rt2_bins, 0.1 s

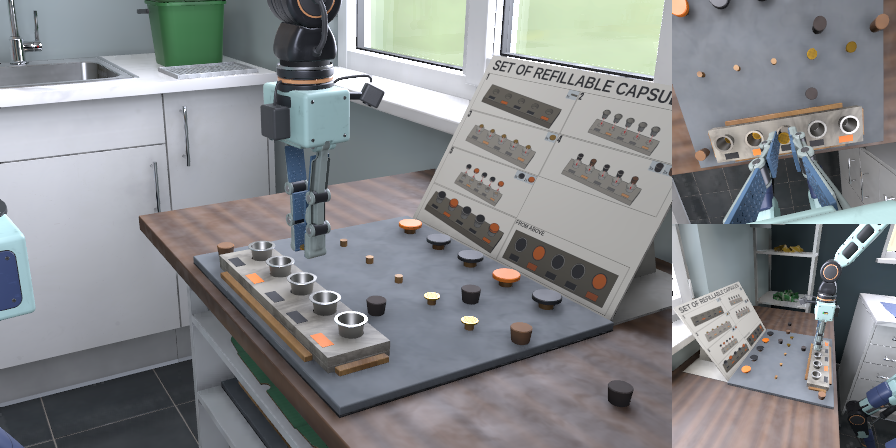R 424 -74 100, 0 0 -100, -1 -100 0, 18. Camera -34 -797 424, 53 77 -34, 82 -57 0

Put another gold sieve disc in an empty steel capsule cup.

0 125 128 123 128 128 128 228
